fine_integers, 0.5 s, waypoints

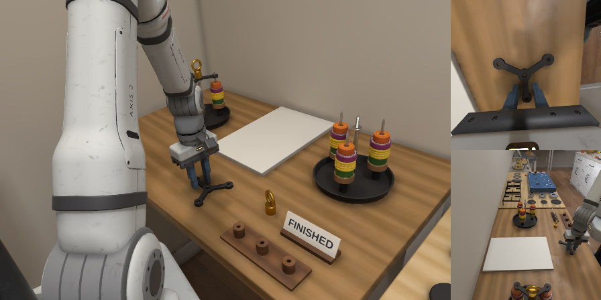R 335 347 876, 0 -1 -100, -99 -12 0, 28. Base. Camera 72 -319 1393, 39 76 -52, 85 -52 -11
33530,34656,87630,23528,-20802,103,2815,0,0,0

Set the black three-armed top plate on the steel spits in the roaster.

33530,34656,87430,23543,-20809,102,20,90,0,0
